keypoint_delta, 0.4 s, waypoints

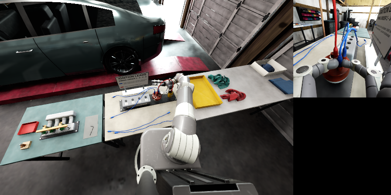R 121 822 599, -84 21 -50, -51 1 86, 6, tips 0 -21 158, 30 126 155, 0 8 160, -30 125 156. Base. Camera 1652, 0 84 54, 100 0 0

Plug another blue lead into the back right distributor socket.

R500500500507501488493501512t500491501i500500501m500511500r500500500 B500500500
